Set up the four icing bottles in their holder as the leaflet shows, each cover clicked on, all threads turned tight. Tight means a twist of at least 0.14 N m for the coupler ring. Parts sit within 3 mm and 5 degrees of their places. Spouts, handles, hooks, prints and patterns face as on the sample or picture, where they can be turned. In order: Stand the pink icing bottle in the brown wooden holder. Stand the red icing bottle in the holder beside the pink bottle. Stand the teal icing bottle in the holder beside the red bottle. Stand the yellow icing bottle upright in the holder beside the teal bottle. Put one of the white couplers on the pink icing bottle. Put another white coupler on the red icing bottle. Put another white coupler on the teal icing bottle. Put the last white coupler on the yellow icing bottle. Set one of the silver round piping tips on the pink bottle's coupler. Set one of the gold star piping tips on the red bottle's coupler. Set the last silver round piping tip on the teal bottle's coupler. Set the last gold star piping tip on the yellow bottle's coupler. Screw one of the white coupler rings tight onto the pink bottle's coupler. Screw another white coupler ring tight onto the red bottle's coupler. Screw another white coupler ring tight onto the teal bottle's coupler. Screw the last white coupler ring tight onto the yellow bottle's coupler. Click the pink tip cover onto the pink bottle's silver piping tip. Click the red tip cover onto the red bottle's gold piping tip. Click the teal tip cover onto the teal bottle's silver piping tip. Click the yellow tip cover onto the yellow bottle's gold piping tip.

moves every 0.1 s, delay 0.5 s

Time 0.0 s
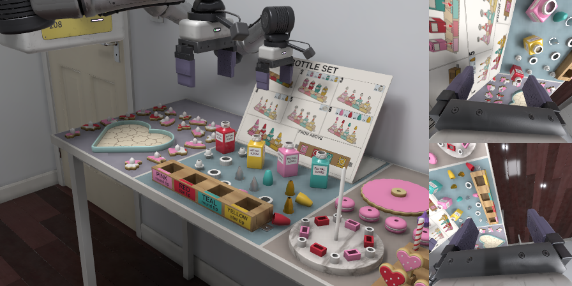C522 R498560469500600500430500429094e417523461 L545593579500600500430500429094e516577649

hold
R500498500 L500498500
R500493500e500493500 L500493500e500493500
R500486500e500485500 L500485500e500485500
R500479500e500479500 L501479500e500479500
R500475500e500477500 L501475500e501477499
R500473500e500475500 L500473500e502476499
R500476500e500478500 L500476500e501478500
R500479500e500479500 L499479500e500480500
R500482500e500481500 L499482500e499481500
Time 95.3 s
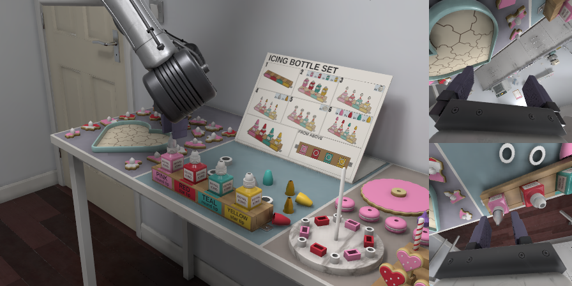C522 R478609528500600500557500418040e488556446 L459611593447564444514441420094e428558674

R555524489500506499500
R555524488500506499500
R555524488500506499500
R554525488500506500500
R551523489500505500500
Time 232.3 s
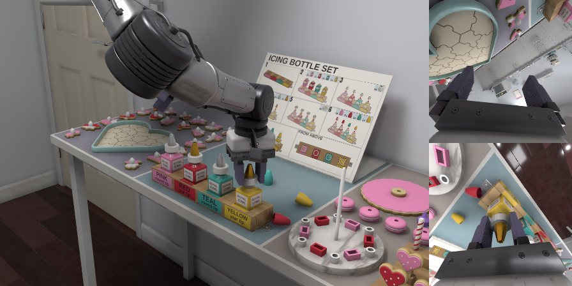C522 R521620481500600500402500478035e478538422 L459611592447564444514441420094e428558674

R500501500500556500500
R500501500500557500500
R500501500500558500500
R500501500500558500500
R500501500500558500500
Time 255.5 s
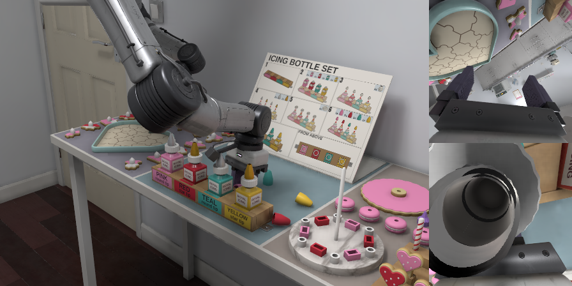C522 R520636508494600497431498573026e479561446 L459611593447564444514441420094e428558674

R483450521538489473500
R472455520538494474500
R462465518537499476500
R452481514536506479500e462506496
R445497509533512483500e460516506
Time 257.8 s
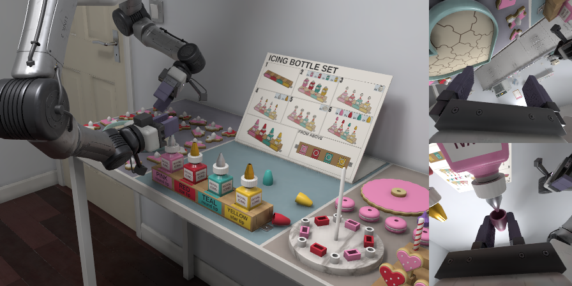C522 R476603529570489571429500570026e427562430 L459611593447564444514441420094e428558674

R502503500
R503501502
R501500503
R499500502
R498500500
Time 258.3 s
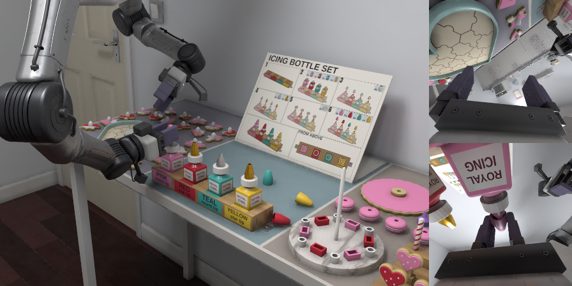C522 R475608529570488570429500571026e428564433 L459611593447564444514441420094e428558674

R498500499
R499500498
hold
R501501500
R501503501
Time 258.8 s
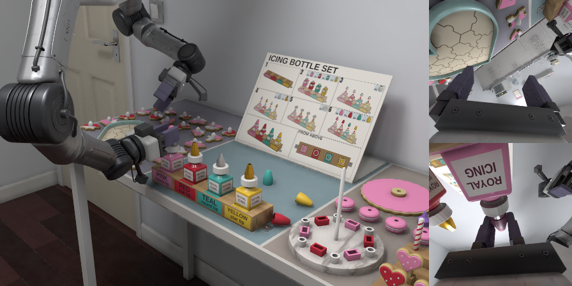C522 R476609529570488570429500571026e428565434 L459611593447564444514441420094e428558674

R501504501
R500503500
hold
hold
hold
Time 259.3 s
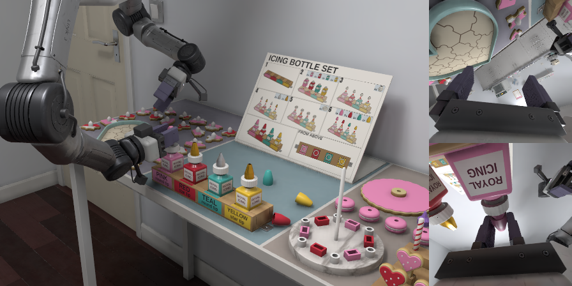C522 R476610529570488570429500571026e428565434 L459611593447564444514441420094e428558674

R500504500
R500508500
R500509500
R500508500
R500509500
hold
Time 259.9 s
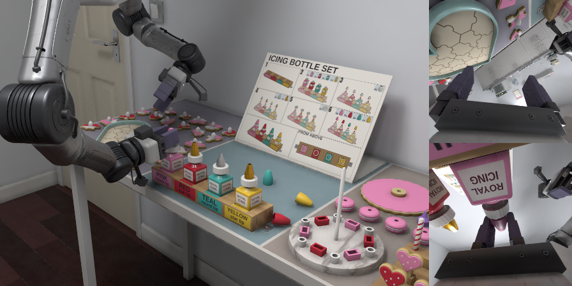C522 R476610529570488570429500571026e428566434 L459611593447564444514441420094e428558674

R500508500
hold
hold
R500505500
R500503500
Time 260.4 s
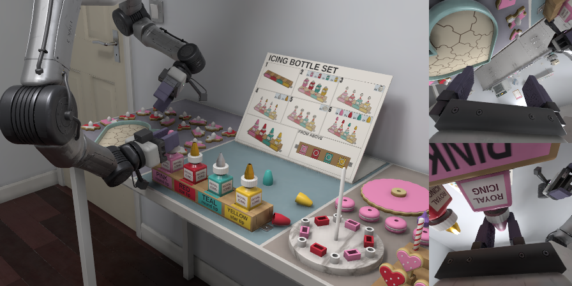C522 R476612529570486570429500571026e429567436 L459611592447564444514441420094e428558674

R500502499
R500500499
hold
hold
R500500500500500500511
hold
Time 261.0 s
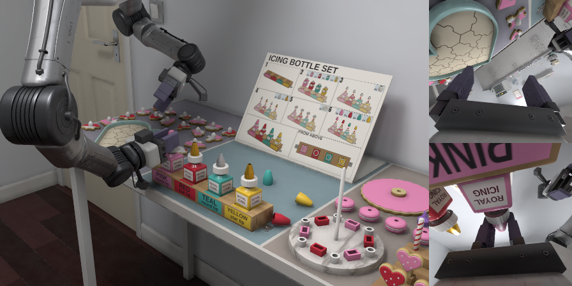C522 R476613529570487570429500571026e429567435 L459611593447564444514441420094e428558674

hold
hold
R500498500
R500486499
R501473499
R506464496498498501500
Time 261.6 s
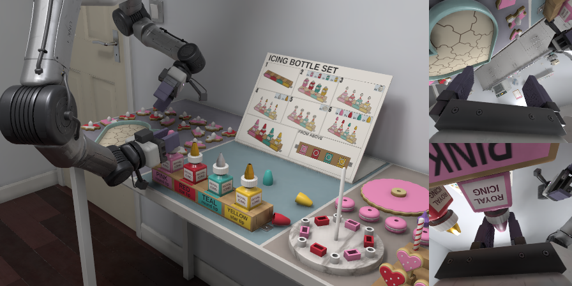C522 R476613529570488570429500571037e429566435 L459611593447564444514441420094e428558674

R515462492496496502500
R530472481492492505500
R542486471487488510500
R550496463483488516500
R552502461481490520500
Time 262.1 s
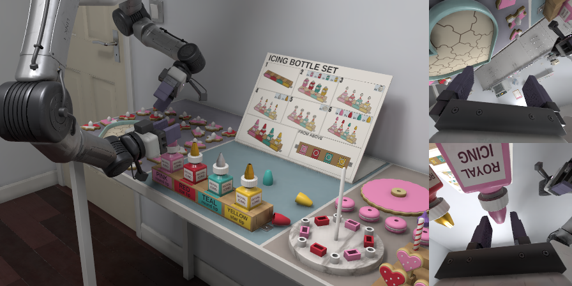C522 R477603529570489571429500570037e428562430 L459611593447564444514441420094e428558674

R546505466481494521500
R540505470483498521500e501491494
R535506471484500522500e498502501
R542507464480506526500e508506504
R550508457477513529500e523508508
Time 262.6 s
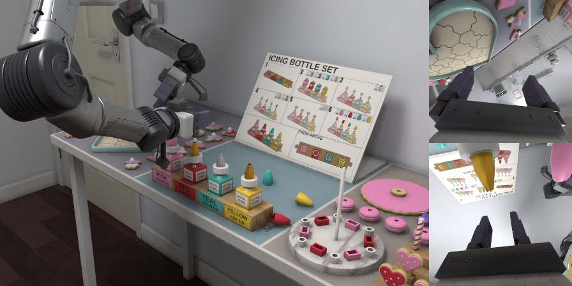C522 R498595513554522581417498556037e442543413 L459611592447564444514441420094e428558674

R552514455476521531500e533512513
R547521458477527531500e540517520
R539531464478531531500e543521528
R530541471478533530500
R518552480478533530500
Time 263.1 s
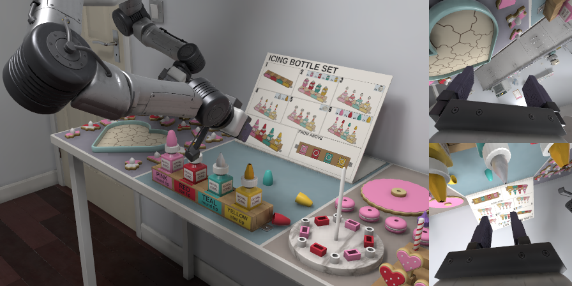C522 R519598497539564566423483562037e444541412 L459611593447564444514441420094e428558674

R508556488480529528500
R501551495486519519500
R498540498493508509500
R497525499497502503500
R499510500
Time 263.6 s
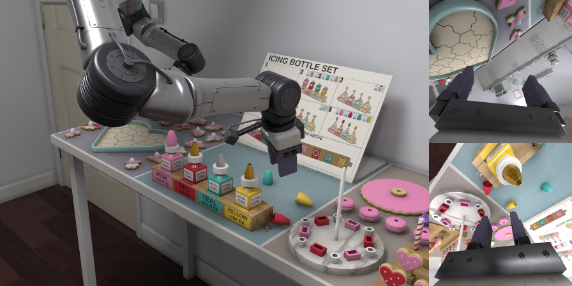C522 R541616477508599514484488598037e469553429 L459611593447564444514441420094e428558674

R500503501
R500501500500500500500
hold
hold
hold
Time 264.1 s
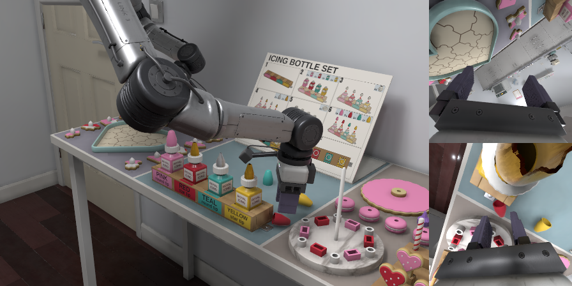C522 R541633475491600500503500600037e476559441 L459611593447564444514441420094e428558674

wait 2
R499501500500500500495
R499502501500502500500
R499504501500503500500
R500505501
R500505500
R499505500
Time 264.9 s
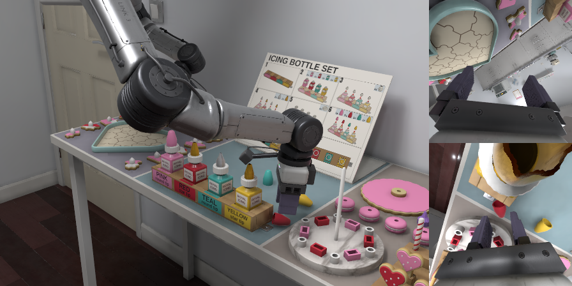C522 R541633475491600500503500600037e476560441 L459611593447564444514441420094e428558674

R499506500
R499506500
R500506500
R500506500
R500506500
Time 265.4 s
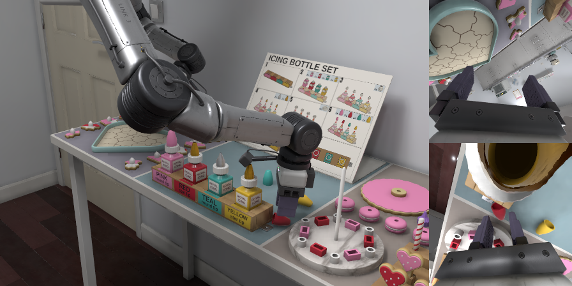C522 R541636475491600501506500600032e476560442 L459611593447564444514441420094e428558674

R499505500
R499505500
R499506500
R500506500
R500506500
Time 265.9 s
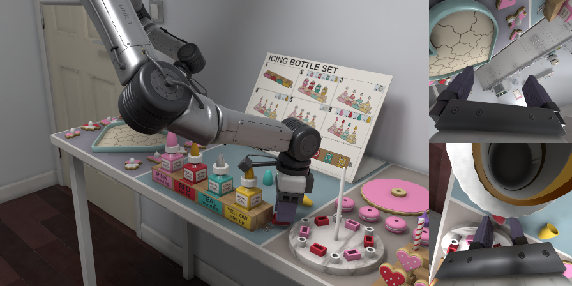C522 R541639476491600501506500600032e476561443 L459611593447564444514441420094e428558674

R500505500
R499504500
hold
hold
R501500500
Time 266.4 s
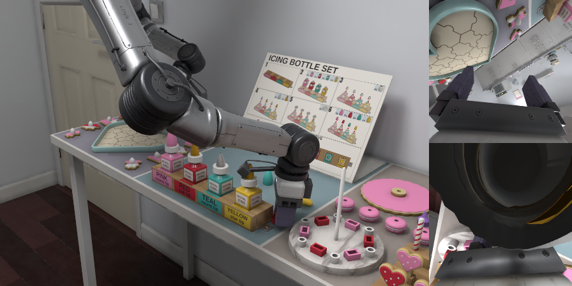C522 R540642475491600501506500600032e476562445 L459611593447564444514441420094e428558674

hold
hold
hold
R501500500
hold
R501500500
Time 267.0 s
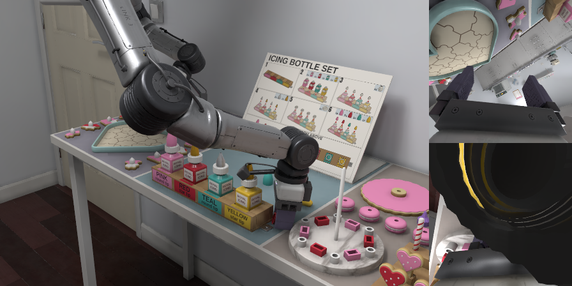C522 R540643475491600501506500600032e476563445 L459611593447564444514441420094e428558674

hold
hold
R500500500500500500485
hold
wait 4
R500498500
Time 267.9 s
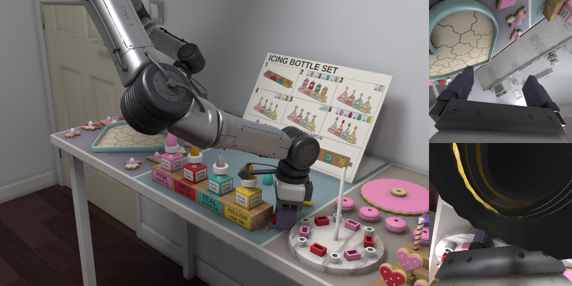C522 R541643475491600501506500600032e477563446 L459611593447564444514441420094e428558674

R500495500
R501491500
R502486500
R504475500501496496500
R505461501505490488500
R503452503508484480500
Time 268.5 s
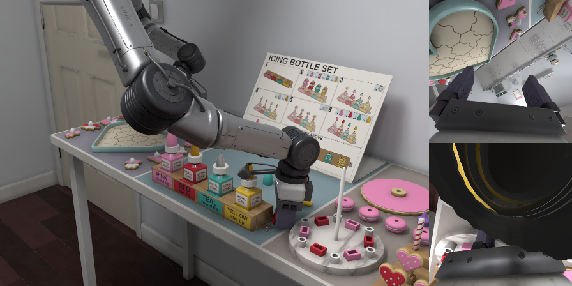C522 R541643476491600501506500600026e477562445 L459611593447564444514441420094e428558674

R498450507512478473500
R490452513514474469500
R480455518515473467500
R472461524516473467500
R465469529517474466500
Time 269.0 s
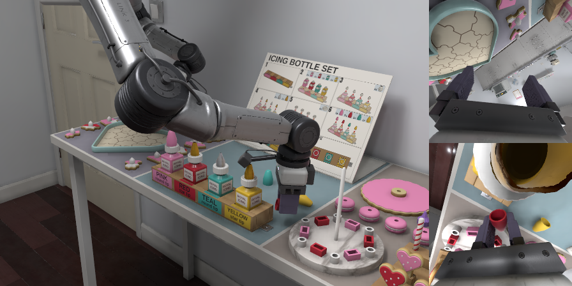C522 R542632476499600503499497600026e474559438 L459611593447564444514441420094e428558674

R459479533519477466500
R454486535522481467500
R452491536524487468500
R452493535524493470500
R450496534524497473500e473522516
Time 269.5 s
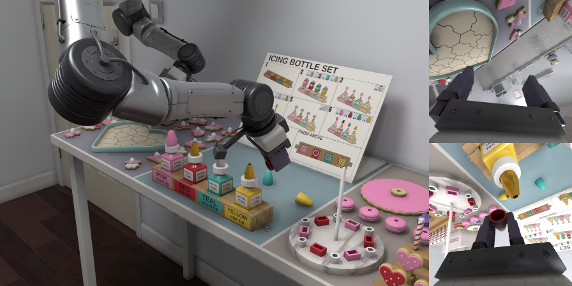C522 R533605485546579540446489583026e449545416 L459611593447564444514441420094e428558674

R451499532524501475500e475528523
R457504527521505480500e476530528
R466511522515506488500e483526526
R479512513509505494500e494518518
R492508505504503497500
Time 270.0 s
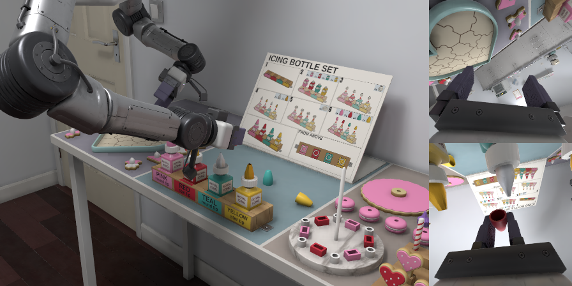C522 R509599503563522575423499564026e432548417 L459611593447564444514441420094e428558674

R499503501
R500501500
R500501500500500500500
hold
R500500500
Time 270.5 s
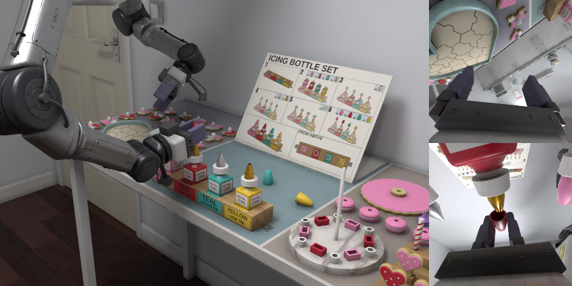C522 R491602514569484570429500570026e425559427 L459611593447564444514441420094e428558674

hold
hold
hold
R500506500499500501500
R500511499
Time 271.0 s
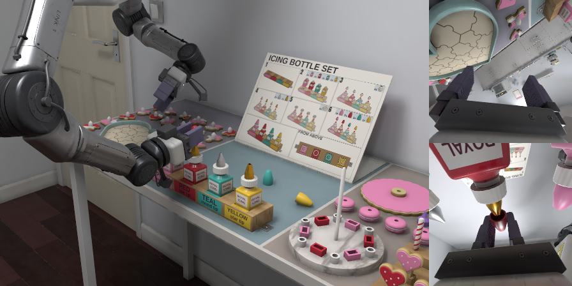C522 R491603514570484570429500571026e425560428 L459611593447564444514441420094e428558674

R499513499499500501500
R499512499
R500508499
R502503500
R502500501
R501500502
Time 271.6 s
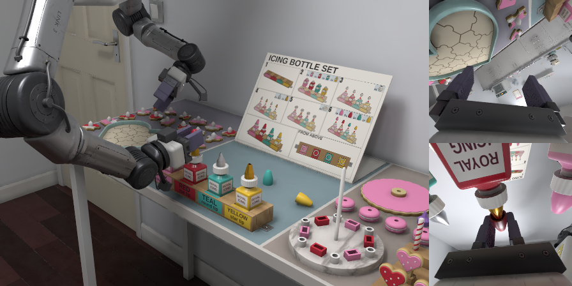C522 R491606514570485570429500570026e425560428 L459611593447564444514441420094e428558674

R499500501
R498500500
hold
R500500498
hold
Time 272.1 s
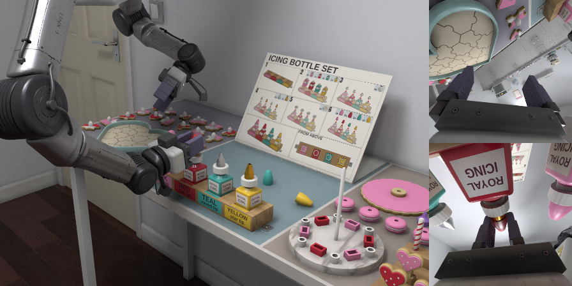C522 R492609514570486570429500570026e426561429 L459611593447564444514441420094e428558674

R501501500
R501503501
R500505501
hold
hold
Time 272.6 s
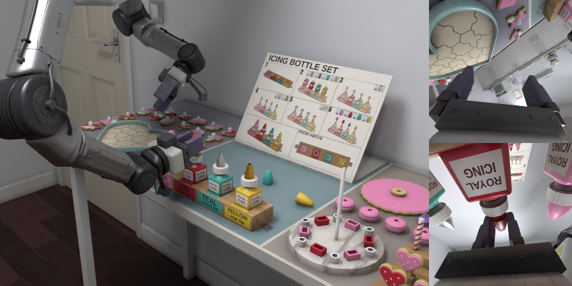C522 R491609513570486570429500570026e426561429 L459611593447564444514441420094e428558674

hold
R500504500
R500508500
R500509500
R500508500
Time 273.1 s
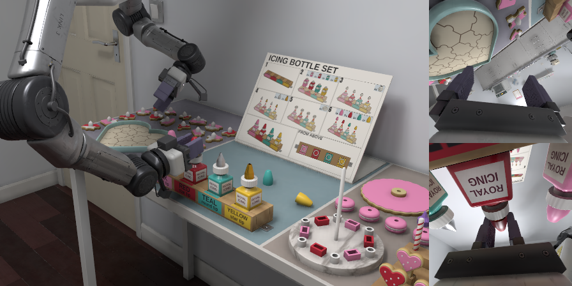C522 R491610514570486570429500571026e426562430 L459611593447564444514441420094e428558674

R500510500
R500510500e504502501
Re504501500
hold
hold
R500505499
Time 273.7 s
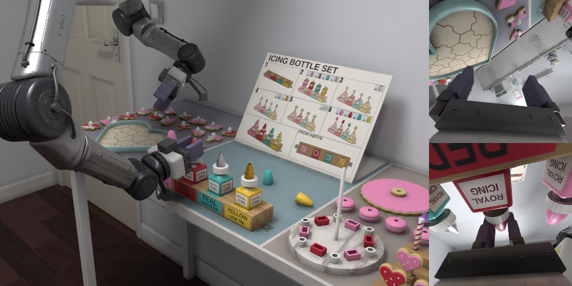C522 R491612514569484570429500570026e427563432 L459611592447564444514441420094e428558674

R500503499
R500502499
R500500499
hold
hold
R500500499500500500517
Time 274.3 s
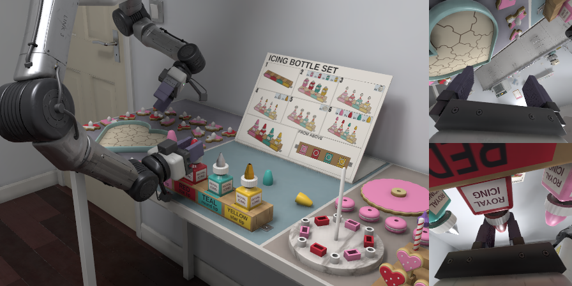C522 R491612514569484570429500570025e428563431 L459611593447564444514441420094e428558674

hold
hold
hold
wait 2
R500498500
R500488500
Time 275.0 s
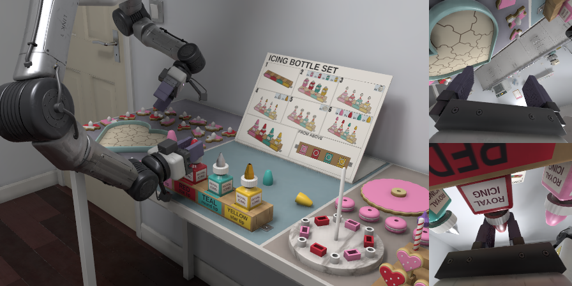C522 R491612514569485570429500570025e428563431 L459611593447564444514441420094e428558674

R501476501498500502500
R508469503490496509500e503476475
R516467506482491516500e508470470
R523478509477486519500e513479479
R526498512474484519500
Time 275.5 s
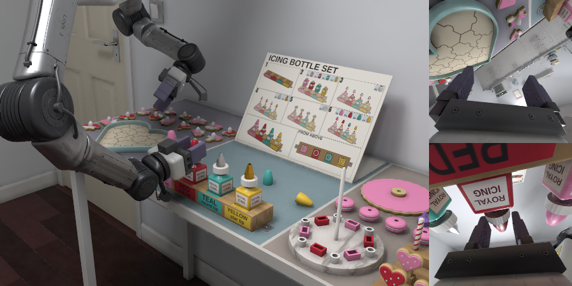C522 R491612514570485570429500570042e428562430 L459611593447564444514441420094e428558674

R529513512471482519500
R529520511467479518500e555506508
R528525507464476516500e571504513
R527528505462473513500e574505523
R525530505462469509500
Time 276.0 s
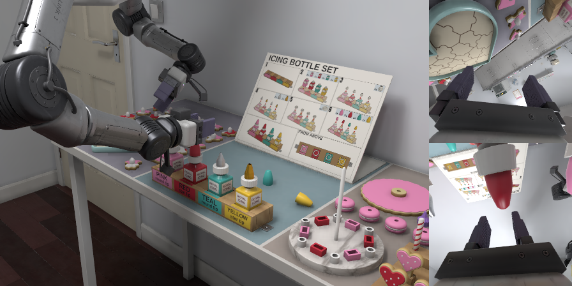C522 R499598517558521579419500559042e432553420 L459611592447564444514441420094e428558674

R527531505463467504500
R530533504465465500500
R534534505468463495500
R535533505473465493500
R533530506480471493500
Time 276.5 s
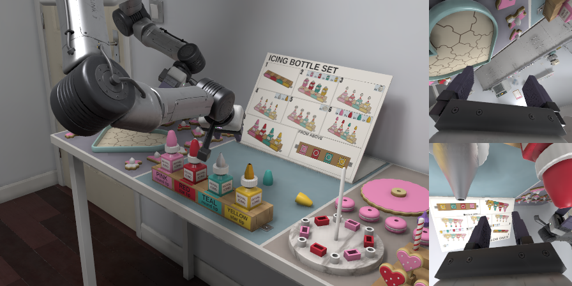C522 R514610522513578561402501519042e466556431 L459611592447564444514441420094e428558674

R527523505488479494500
R515513503494489496500
R505505501498496498500
hold
hold
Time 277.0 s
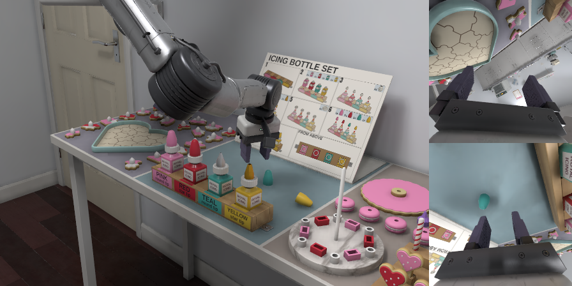C522 R531628525496600508411500455042e495556457 L459611593447564444514441420094e428558674

R500500500
hold
hold
R500506500
R500512500
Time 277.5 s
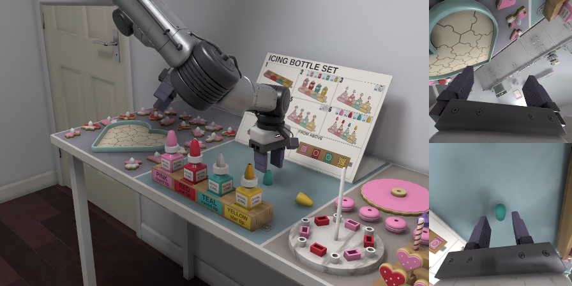C522 R537633526500600500418500442042e497556462 L459611593447564444514441420094e428558674

R499518500
R499521500
R500518500
R500511500
hold
R500501500
hold
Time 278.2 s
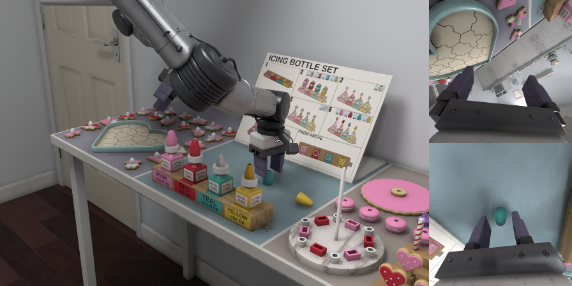C522 R537638526500600500418500442042e497558463 L459611593447564444514441420094e428558674

hold
R500500500500500500475
hold
hold
hold
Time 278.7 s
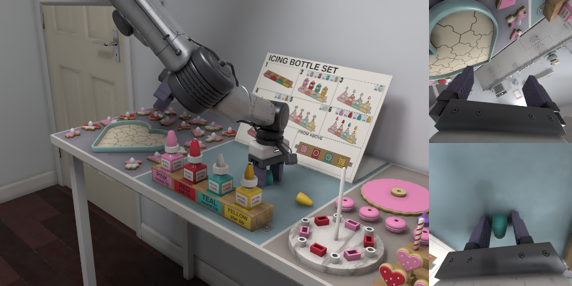C522 R537643526500600500418500442042e496559466 L459611593447564444514441420094e428558674

hold
hold
R500498500
R500488499
R500475499500498500500
R498458497500495500500
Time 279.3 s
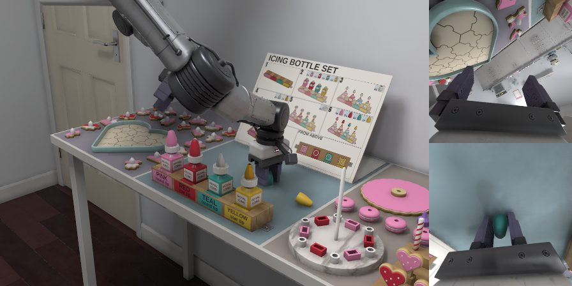C522 R537643526500600500418500442027e496559466 L459611593447564444514441420094e428558674

R495446495500492500500
R488442488500490501500
R480445482500489501500
R469456472500487501500
R461470465499487501500
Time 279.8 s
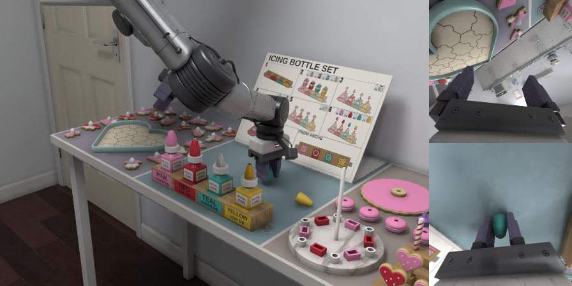C522 R537636526500600500420500441026e498556461 L459611593447564444514441420094e428558674

R456486460499488501500
R455498459500489501500
R460503464500491500500
R469504473500494500500
R483503485
